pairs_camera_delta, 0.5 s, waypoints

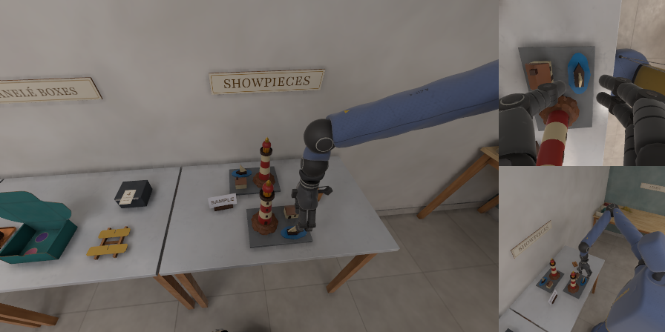R 195 198 732, 1 78 63, 2 63 -78, 50, tips 0 -37 177, 15 36 178, -15 35 178. Base. Camera 781, 0 -72 -69

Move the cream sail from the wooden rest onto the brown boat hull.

position x=+56 y=-45 z=-34 rotation rx=+4.4 ry=-0.3 rz=+0.3 grip=+1 thumb thumb_x=+0 thumb_y=+0 thumb_z=+0 index index_x=+0 index_y=+0 index_z=+0 middle middle_x=+0 middle_y=+1 middle_z=+0 | base forward=+0 left=+1 turn_left=+0.0
